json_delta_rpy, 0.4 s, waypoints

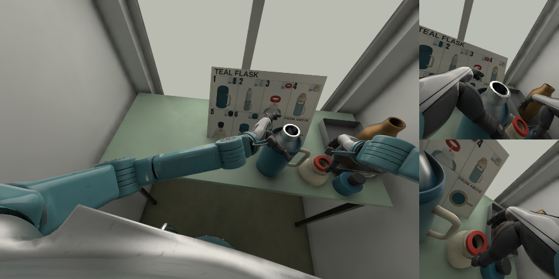R 502 -307 132, 0 0 -100, 97 -24 0, 81, tips 15 -1 125, 24 94 126, 7 95 126. L 493 -132 207, 20 -88 -44, -97 -23 0, 96, tips 15 33 109, 21 -126 110, 4 -128 110. Camera 133 18 642, 55 14 -83, 25 -97 0

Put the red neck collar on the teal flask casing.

{"right": {"position": {"x": -0.2, "y": 0.2, "z": 0.2}, "thumb": {"thumb_x": 0.1, "thumb_y": 0.1, "thumb_z": 0.0}, "index": {"index_x": 0.0, "index_y": 0.2, "index_z": 0.0}, "middle": {"middle_x": 0.0, "middle_y": 0.2, "middle_z": 0.0}}, "left": {"position": {"x": -5.7, "y": -11.0, "z": -79.7}, "rotation": {"roll": -7.4, "pitch": -1.9, "yaw": 0.2}, "thumb": {"thumb_x": 0.0, "thumb_y": 0.5, "thumb_z": 0.2}, "index": {"index_x": 0.0, "index_y": -0.7, "index_z": -0.5}, "middle": {"middle_x": 0.0, "middle_y": 1.2, "middle_z": 1.0}}}
